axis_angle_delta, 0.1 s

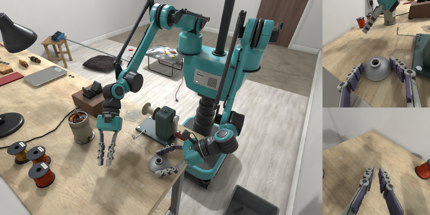R 898 -28 932, 66 39 -65, 51 -86 0, 16. L 767 123 897, 50 -71 -50, -82 -57 0, 80. Camera 1117 377 1514, -63 -45 -63, -59 81 1

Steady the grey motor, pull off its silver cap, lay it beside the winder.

right position: 1.8 0.9 -1.5; gripper: 1.3
left position: 0.0 0.1 0.4; gripper: 9.6
